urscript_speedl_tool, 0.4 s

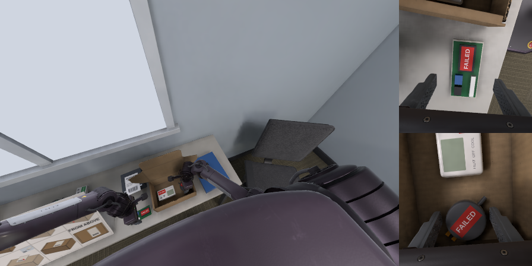R -97 852 254, -19 98 -8, -39 0 92, 71. L -324 805 102, 0 100 0, 46 0 -89, 84. Base. Camera 877, 0 79 62, 100 0 0

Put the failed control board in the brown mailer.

speedl(in_tool([0.018, 0.002, -0.140, -0.35, 0.11, -0.08]), a=5) # right
rq_move(92) # right
speedl(in_tool([-0.002, 0.001, 0.102, 0.00, 0.00, 0.00]), a=5) # left
rq_move(60) # left
set_base([0.000, 0.000, 0.000])
